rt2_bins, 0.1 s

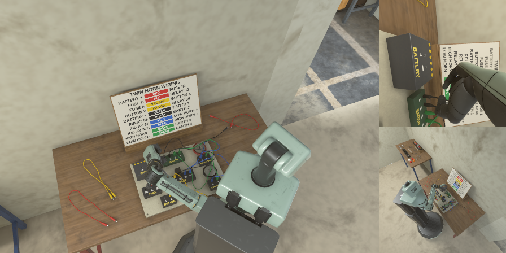R 218 515 113, 69 -14 -71, 25 97 5, 9, tips 22 36 129, 23 76 131, 8 52 89, -13 48 80. Base. Camera -411 11 1574, 49 26 -83, 51 -86 3

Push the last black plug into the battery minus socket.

0 129 128 129 128 129 125 234 128 128 128 128 128 128 128 128 128 128 128 128 128 128 128
